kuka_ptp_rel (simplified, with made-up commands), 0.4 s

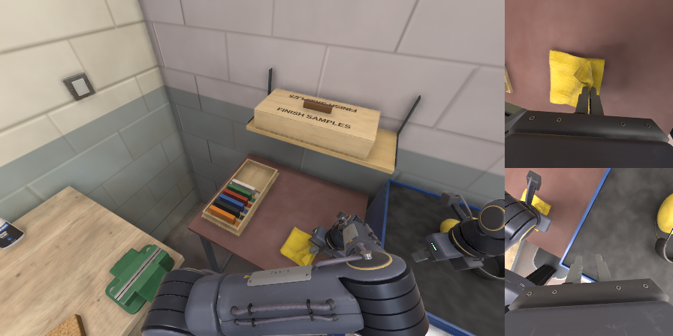R joints 14 14 17 107 -23 54 -21, 439 -235 252, 14 10 -99, 57 -82 0, 24. L joints -66 84 -51 88 29 51 15, 437 1 32, 1 34 -94, -2 -94 -34, 3. Torso joints 579. Base. Camera 44 37 776, 62 34 -70, 48 -88 0

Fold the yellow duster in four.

L: PTP_REL {A1 0.00, A2 0.65, A3 0.08, A4 -0.63, A5 -0.08, A6 0.25, A7 0.54}
L: GRIP(25.9)
